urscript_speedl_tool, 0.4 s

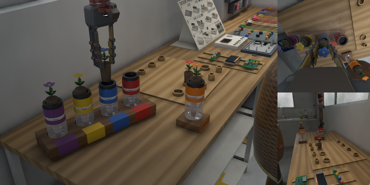R -121 367 927, 0 100 0, 79 0 62, 38. Base. Camera 614, -1 47 88, 100 3 0

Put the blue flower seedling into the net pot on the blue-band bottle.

speedl(in_tool([0.001, 0.000, 0.011, 0.00, -0.01, 0.00]), a=5)
rq_move(186)
set_base([0.000, 0.000, 0.000])
